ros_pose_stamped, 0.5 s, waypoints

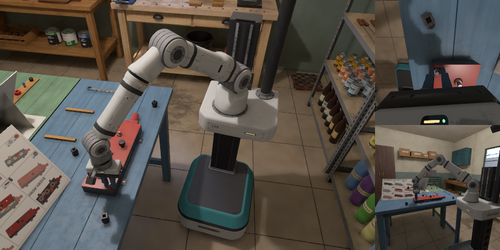R 564 -360 54, -1 1 -100, 20 -98 -1, 16. Base. Camera 1042 67 898, -70 -19 -68, -27 96 1
pose: {position: {x: 0.5640, y: -0.3599, z: 0.0541}, orientation: {x: -0.995, y: -0.102, z: 0.003, w: 0.003}}
gripper: {position: 0.0161}
base: {forward: 0.0000, left: 0.0000, turn_left: 0.000}

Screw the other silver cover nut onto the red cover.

pose: {position: {x: 0.5663, y: -0.3605, z: 0.0539}, orientation: {x: -0.998, y: -0.066, z: 0.001, w: 0.001}}
gripper: {position: 0.0090}
base: {forward: 0.0002, left: 0.0000, turn_left: 0.000}
